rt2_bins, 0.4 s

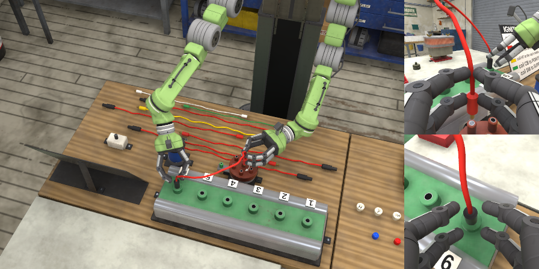R 799 -221 958, 61 37 -70, 50 -87 -2, 25, tips 19 -21 147, 18 20 146, -18 19 146, -18 -19 146. L 671 -8 985, 76 -65 -1, -65 -76 -1, 2, tips 19 9 146, 18 -9 145, -18 -11 146, -18 14 146. Base. Camera 1549 134 2252, -58 -20 -79, -29 96 -2

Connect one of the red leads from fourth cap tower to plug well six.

0 123 125 133 128 128 128 204 128 130 128 128 126 128 128 128 128 128 128 128 135 122 125 129 128 128 255 128 128 128 128 128 128 128 128 128 128 128 128 128 128 128
